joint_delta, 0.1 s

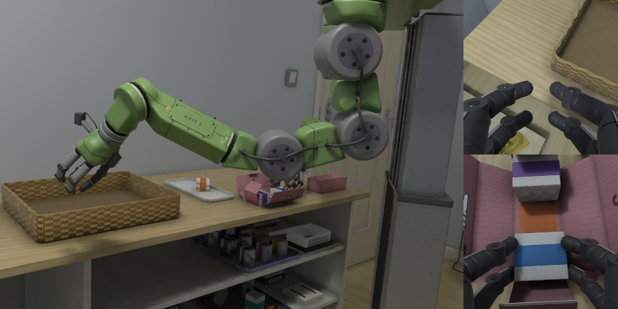R joints 76 -31 78 47 85 -147 29, 252 -454 838, 32 40 -86, 78 -63 -1, 44, tips 19 -31 146, 18 29 146, -18 34 146, -18 -33 147. L joints 17 -14 74 54 45 -93 93, 638 287 985, 63 -11 -77, -18 -98 0, 17, tips 18 17 147, 18 -16 147, -18 -16 147, -18 17 146. Torso joints 714. Base. Camera 94 1146 1242, 21 -96 -18, -97 -23 6

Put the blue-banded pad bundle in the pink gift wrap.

R499500498501498501500516t500490500i500512500m500508500r500492499 Lt500500500i500500500m500500500r500500500 B500500500
